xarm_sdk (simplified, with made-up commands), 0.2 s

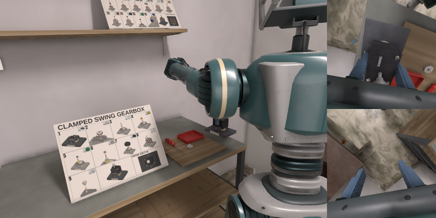R 393 -230 177, -1 0 -100, -2 100 0, 70. L 483 100 116, 0 0 -100, -64 77 0, 50. Base. Camera -549 346 530, 95 6 -30, 5 -100 -6
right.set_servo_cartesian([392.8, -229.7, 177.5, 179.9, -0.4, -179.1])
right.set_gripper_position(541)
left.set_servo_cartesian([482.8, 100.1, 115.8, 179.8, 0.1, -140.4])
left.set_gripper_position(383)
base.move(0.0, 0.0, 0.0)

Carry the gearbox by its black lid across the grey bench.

right.set_servo_cartesian([391.5, -229.9, 178.3, 179.8, -0.3, -179.1])
left.set_servo_cartesian([475.1, 78.3, 116.8, 180.1, 0.5, -145.4])
left.set_gripper_position(306)
base.move(-0.2, 0.1, 0.0)
